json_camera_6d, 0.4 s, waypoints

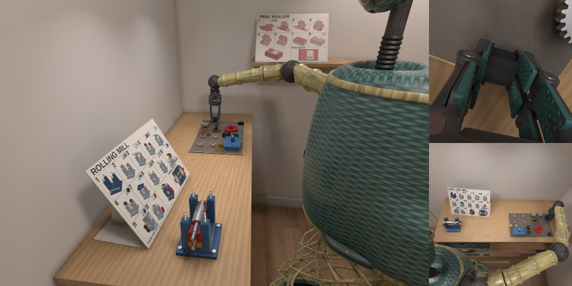R 5 -178 1667, 1 90 44, -100 0 2, 31. Base. Camera 624, -1 -90 -44
{"arm": {"position": [0.005, -0.178, 1.667], "rotation": [-0.015, 0.435, -0.900, -1.000, 0.002, 0.018], "gripper": 0.031}, "base": [0.000, 0.000, 0.000]}

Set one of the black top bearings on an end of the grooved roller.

{"arm": {"position": [0.002, -0.224, 1.621], "rotation": [-0.006, 0.437, -0.900, -1.000, 0.004, 0.008], "gripper": 0.020}, "base": [0.000, 0.000, 0.000]}
